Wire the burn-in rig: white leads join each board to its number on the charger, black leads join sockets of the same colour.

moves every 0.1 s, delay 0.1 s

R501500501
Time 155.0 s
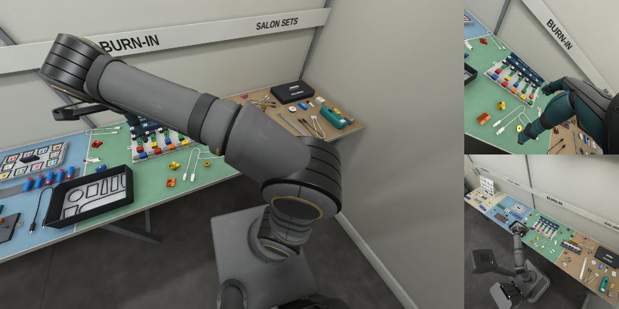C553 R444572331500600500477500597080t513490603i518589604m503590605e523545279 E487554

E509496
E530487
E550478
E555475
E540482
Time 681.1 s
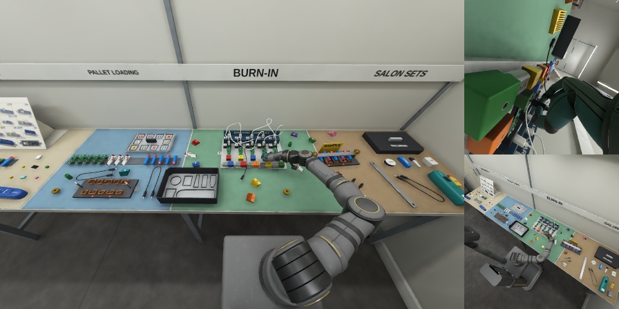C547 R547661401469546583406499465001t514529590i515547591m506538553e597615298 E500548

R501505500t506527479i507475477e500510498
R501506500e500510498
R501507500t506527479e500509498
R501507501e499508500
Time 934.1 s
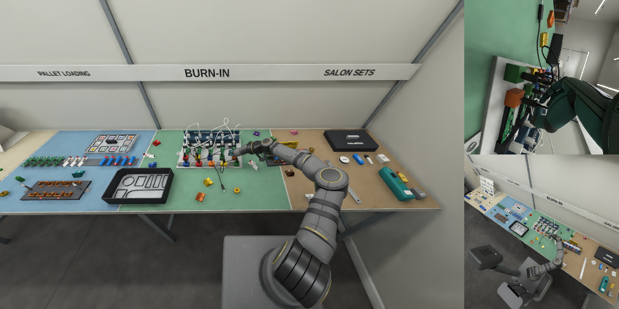C547 R502658403459559569412494453002t515528590i515549592m506537562e578605318 E500548

Rt500503500i501495499
Rt500504500i500495499
Rt500500499i500499499
Rt500503498i500496498m500500499
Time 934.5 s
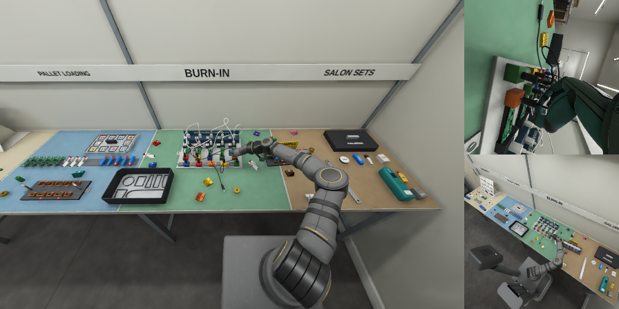C547 R502658403459559569412494453000t515529591i516544592m506537562e578605318 E500548

Rt500505498i501495497m500500497
hold
Rm500500497
Rm500500497
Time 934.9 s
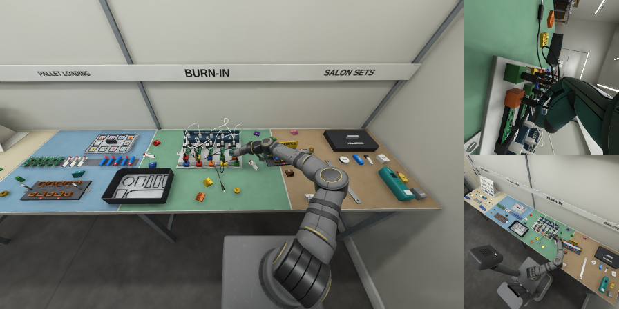C547 R502658403459559569412494453000t515530590i516544592m506537560e578605318 E500548

R501501501
R501503501m500500497
R501504501
R501505500
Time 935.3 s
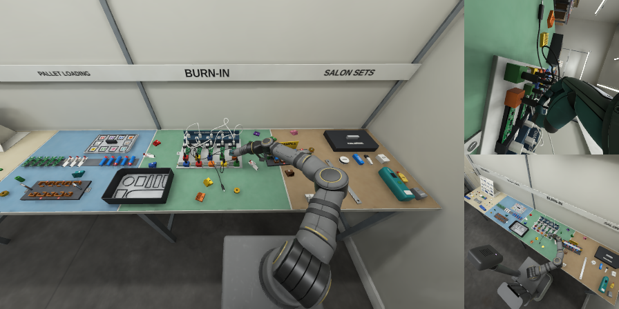C547 R502658403459559569412494453000t514530590i516544592m506537557e578605318 E500548

R502506500m500501498
R502507500
R502508500
R501510500
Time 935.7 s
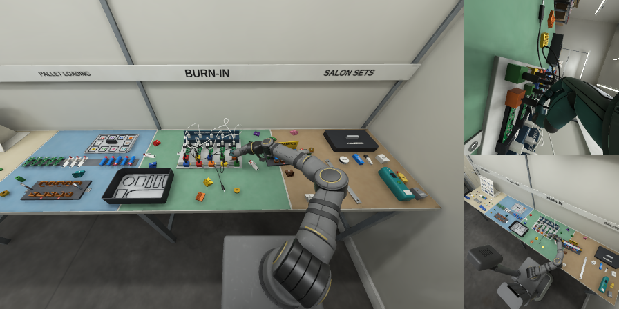C547 R502658403459559570412494453000t514530590i516544591m506538554e578606319 E500548

R501511501
R501511501
hold
hold
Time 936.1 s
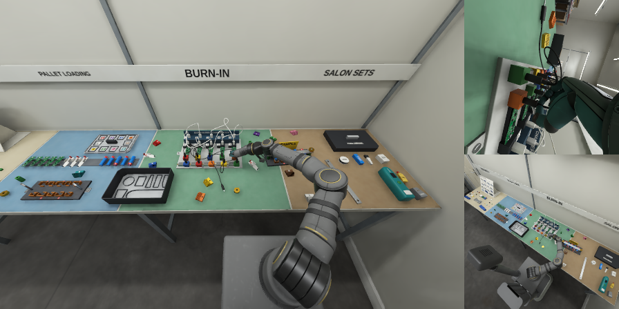C547 R502660403459559569412494453000t514530590i516544591m506538554e578606319 E500548

R501508501
hold
R501509501
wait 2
R501506501t501503499i500497499m500499501
R501503501t501499500i500502500m500500502
R501500500t501495501i499508501m500499503
R500497500t501493501i499510501m499499507
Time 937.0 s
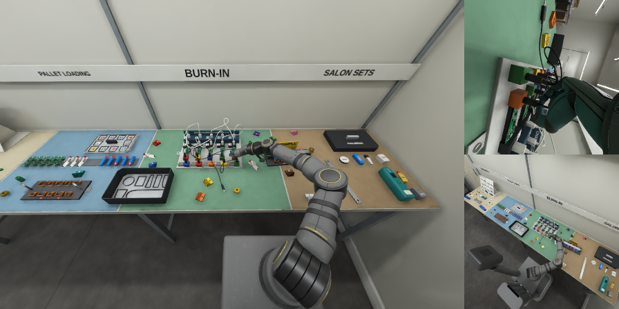C547 R503660403459559569412494453000t514530590i516546591m506537555e578606319 E500548

R500496500i499510501
R500493499t500497500i499504500m500500505
R503489495
R505481491
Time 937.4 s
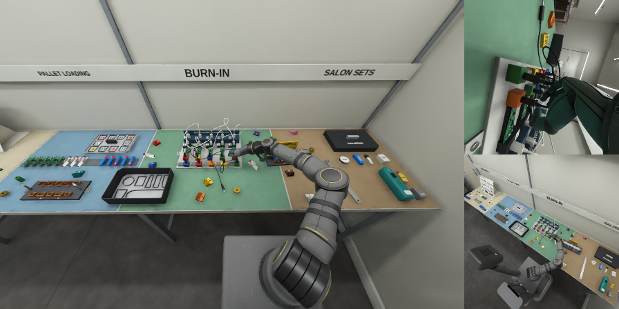C547 R503658402459559569412494453009t514524591i514555592m505536562e578605318 E500548

R508472488498500499500
R508466486495500498500
R508465488489500495500
R506466490484500493500
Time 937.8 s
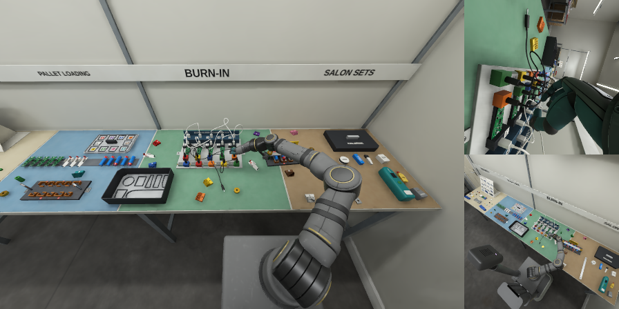C547 R505648398460562567412494453009t514524591i514555592m506536563e581598315 E500548

R503467492481500491500
R501467491481501490500
R498470488481501490500
R496475485482501491500
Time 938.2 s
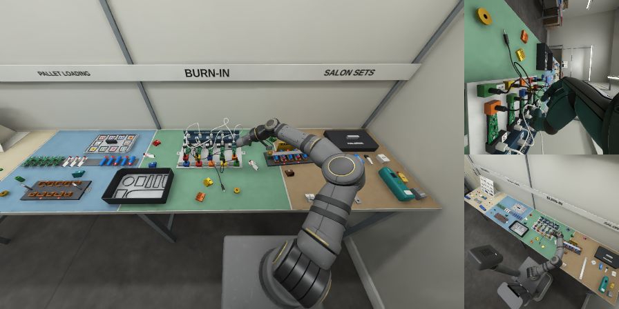C547 R507637394469580552411494455009t514524591i514555592m506536563e575585314 E500548

R496484489487500494500
hold
R500498498498500499500
R500500500
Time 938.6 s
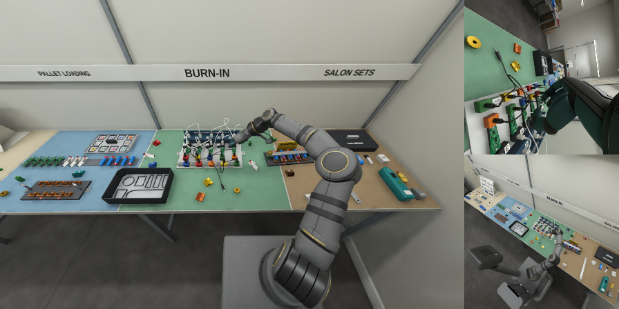C547 R506632390475588540410494457009t514524591i514555592m506536563e568579314 E500548

hold
R499500499499500500500
R496497493494501497500
R491494486487501494500
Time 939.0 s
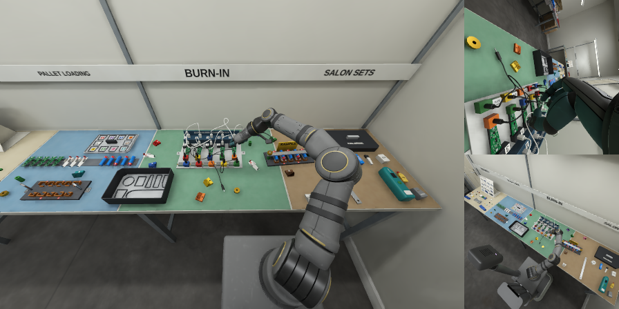C547 R505632390475589539410494457009t514524591i514555592m506536563e568578314 E500548

R487494482483501491500
R485497481481501490500
R484500482480501490500
R484502482480501491500
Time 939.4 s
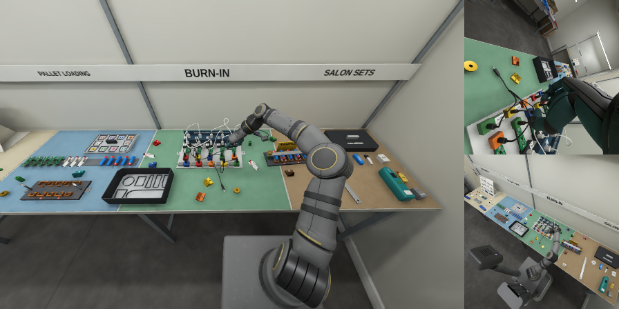C547 R501631383485597520409495460009t514524591i514555592m506536563e562576316 E500548

R484505482480501491500
R484507483481501490500
R484509483481500490500
R484511484480500490500
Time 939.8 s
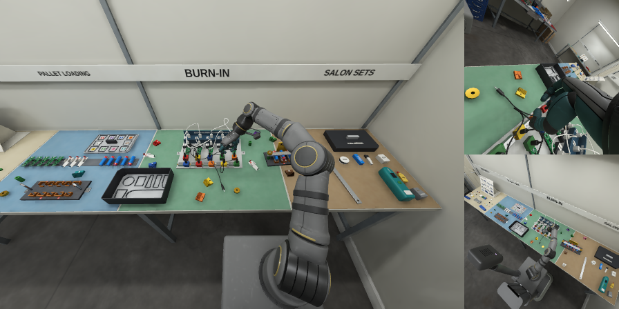C547 R496633376497600496408496462009t514524591i514555592m506536563e554578320 E500548

R484513484480501491500
R485516484480501491500
R485519484481501491500
R487523484481501490500
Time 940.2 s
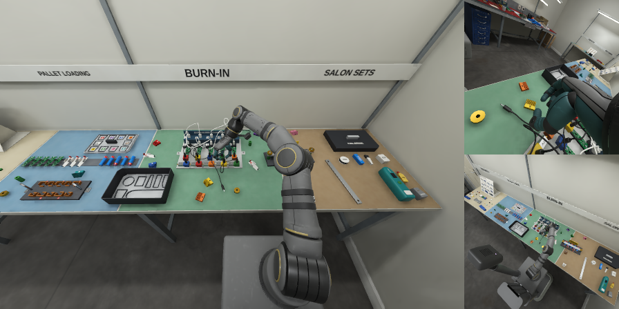C547 R490638370508596472407497464009t514524591i514555592m506536563e544585325 E500548

R488527486482501491500
R489531488483501492500
R492536493488500495500
R496539496494500497500
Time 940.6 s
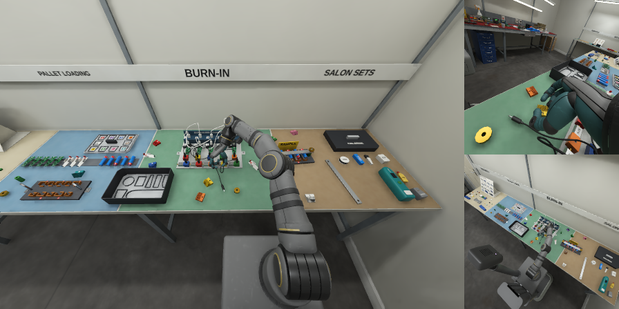C547 R486648364518586451406500465009t514524591i514555592m506536563e535596328 E500548

R499535499
R501526500
R501514500
R501506500
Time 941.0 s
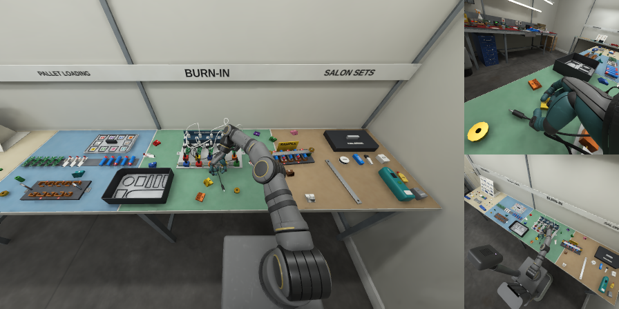C547 R485659364519584449406500465009t514524591i514555592m506536563e532605329 E500548

hold
hold
hold
R503506495
R505513490
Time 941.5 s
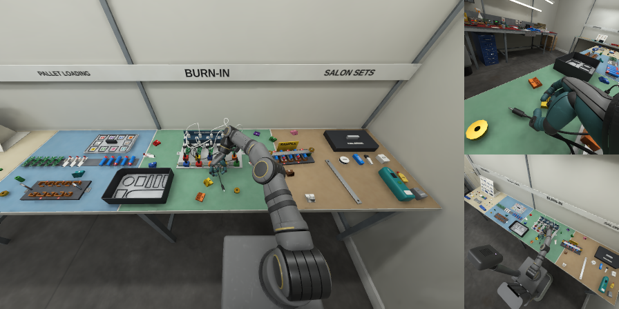C547 R485660364519584449406500465009t514524591i514555592m506536563e532606330 E500548

R508521484500499500500
R508525481
R508526483
R506523487
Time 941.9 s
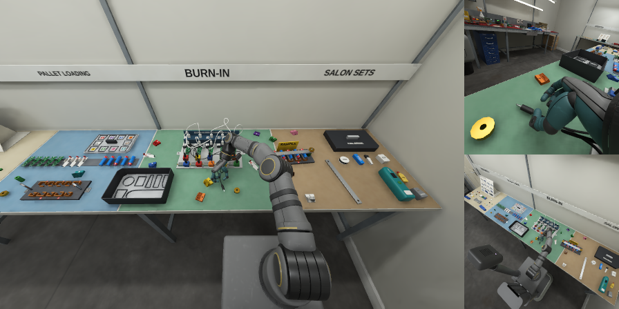C547 R488668358520584449407500464009t514524591i514555592m506536563e537603330 E500548

R504518492
R502513495
hold
hold
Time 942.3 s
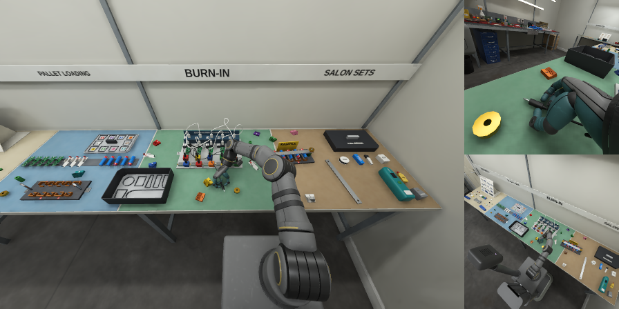C547 R489674355520584449407500464009t514524591i514555592m506536563e539604330 E500548

hold
hold
R501500499500500501500t500505500i500495500
R502501497
Ri500495500
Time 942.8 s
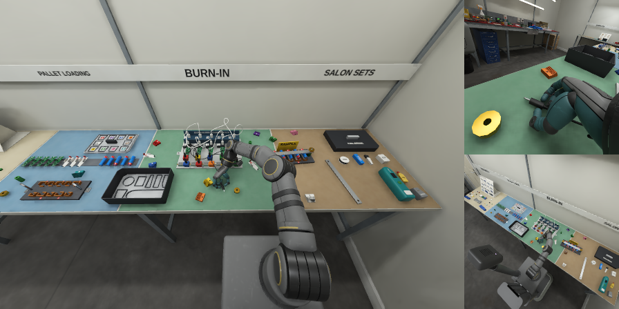C547 R489675355520584449407500464008t514525591i515554592m506536563e540604330 E500548

R501501498i501495500
Ri500497500
Rt500502498i501495497m500500499
Rt501508495i502490494m500500497
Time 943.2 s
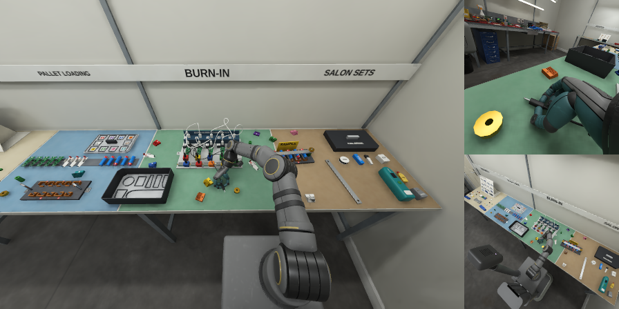C547 R489675355519584449407500464002t515528591i515549592m506536563e540603330 E500548

Rt502513492i503486491
Rt502514493i503487492m500500497
R501498500t501510496i502490495m500500497
R501489500t500506498i501494497
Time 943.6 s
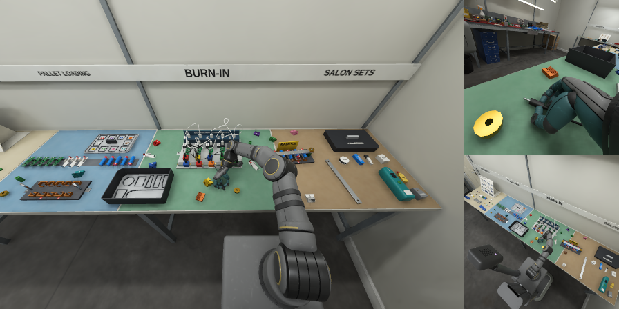C547 R489675354519584449407499464001t515528589i516547591m506537559e540603330 E500548

R501478499502500501500i501494497m500500497
R501467499508502503500
R501460498514504506500m500500497e529455486
R502457499519505508500
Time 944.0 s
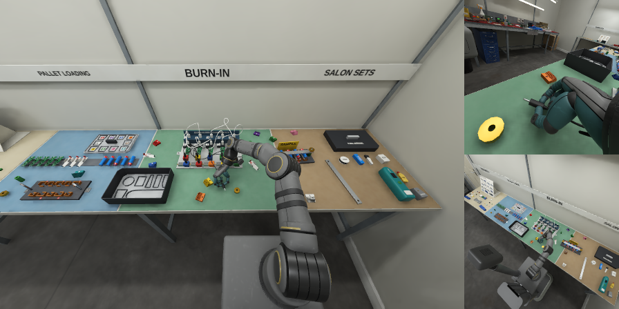C547 R489669354518586452407499464001t514528590i515547591m506537556e543598329 E500548

R501457500520505508500
R499459505520505508500m500501498
R496462511520505507500
R493467519521505507500
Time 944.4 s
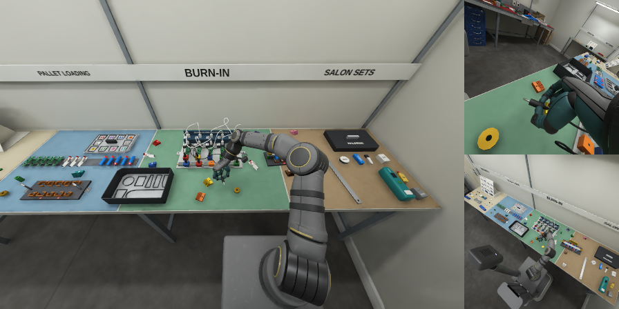C547 R489654355507596473405499470001t514528590i515547591m506537554e553580321 E500548

R490472525521505506500
R487479530521505506500
R486485532521504506500
R485490534522505505500t501507497i501493497
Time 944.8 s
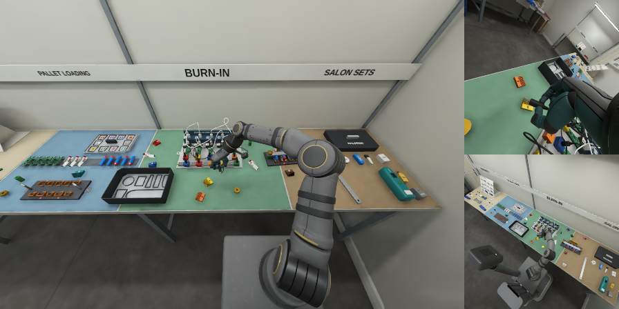C547 R485644364499600498403498476001t514528590i515547591m506538553e555572315 E500548

R485492535522505505500t502508496i502492496
R485495536522505504500t502510495i502490494
R485498536522505504500t502511494i502489493
R485504536522505503500t502513493i501488492
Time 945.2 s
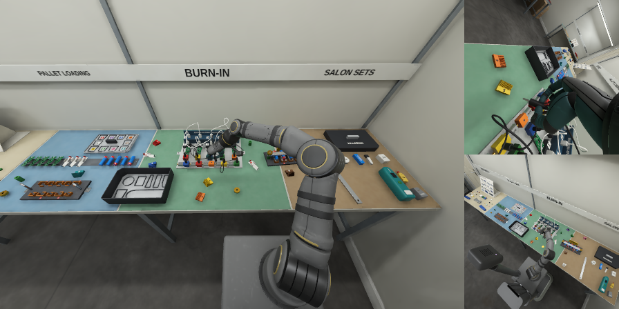C547 R479641378493597525402498481001t515528590i517547591m506538553e554572315 E500548

R485511534521505502500t502514492i501487491
R486524531515504502500
R489535526509502501500t502515492i503486491
R493538518
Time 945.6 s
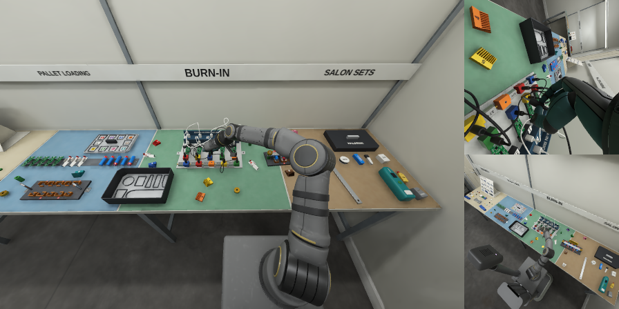C547 R474644391493587548401499486001t515529590i516547591m506538553e551575318 E500548

R496534510
R499524503
R500516501t501511495i502489494
R501508500t500507498i501493497
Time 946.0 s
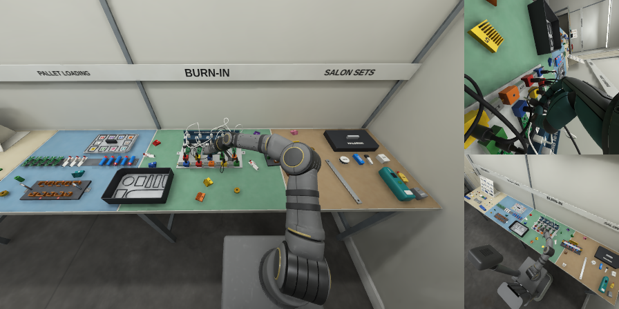C547 R472656396493586551401500487001t515529590i516547591m506538553e548583324 E500548

R501504500
hold
Rt501508497
hold
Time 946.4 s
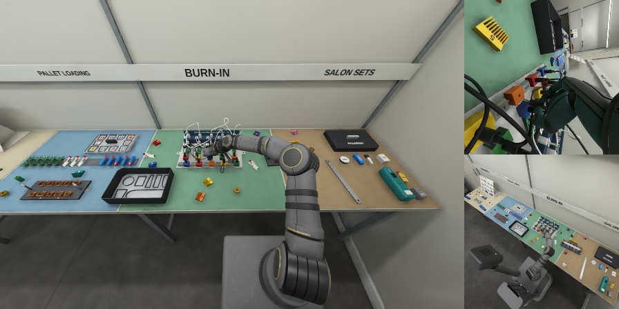C547 R472658396493586551401500487001t514528590i515547592m506538553e548585324 E500548

hold
hold
hold
R500499497507500502500
R501499495514500504500
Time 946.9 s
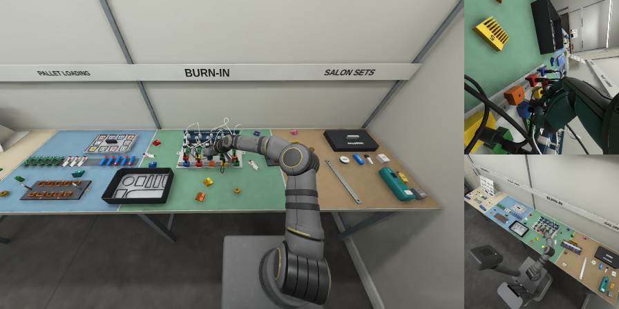C547 R472658396493586551401500487001t514528591i515547592m506538553e548585324 E500548

R501499492518500505500
R502499492519500505500
R501499492520500505500
R501500492520500506500
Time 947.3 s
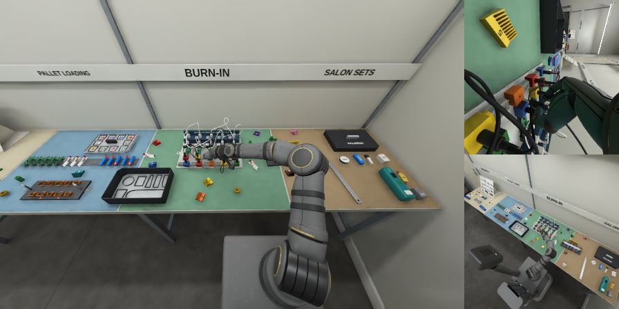C547 R472658394488572568401497486001t514528591i515547592m506538553e554584323 E500548

R501500492520500506500
R501500492518500506500
R501500495513500504500
R501501497
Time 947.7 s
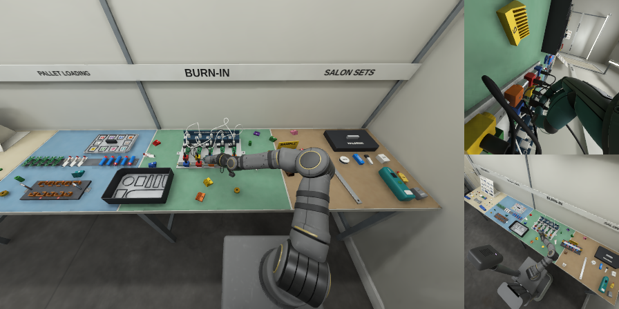C547 R472657391484553583401493485001t514528591i515547592m506538553e560588323 E500548

hold
R501501500
hold
hold
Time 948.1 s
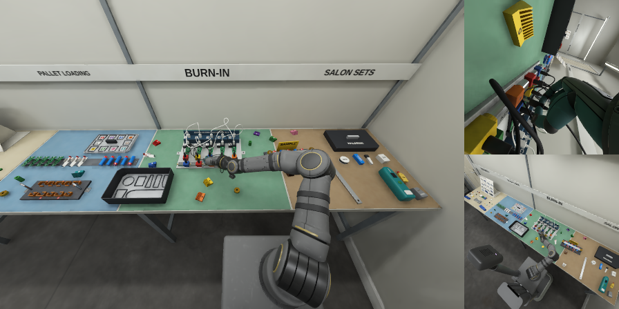C547 R472657391483550585401493485001t514528591i515547592m506538553e562590323 E500548

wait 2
R501500500501500501500
R501501500
R501503500
R500504500
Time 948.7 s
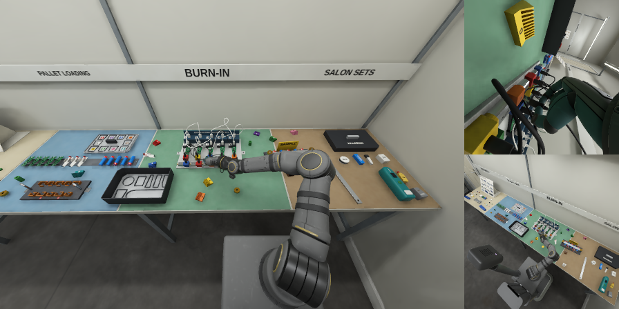C547 R472658391483549585401492485001t514528591i515547592m506538553e562591323 E500548

R500505500
R501504500
R501505500
R501505500
